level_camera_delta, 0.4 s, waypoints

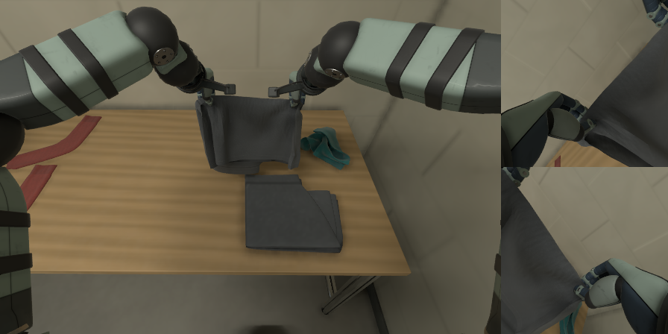R 107 342 506, 0 99 17, -6 -17 98, 0, tips 16 38 102, 15 51 105, 4 49 105, -11 45 102. L -102 334 506, 1 98 19, -4 19 -98, 1, tips 16 -36 103, 18 -52 106, 3 -48 105, -11 -44 103. Base. Head 0 49. Camera 689, 0 75 66, 100 0 0

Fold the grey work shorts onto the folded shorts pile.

R500500500500500500500t502527483i502478490m500491495r500501499 L500500500500500500499t503469480i499525489m501511494r500501500 B480413501
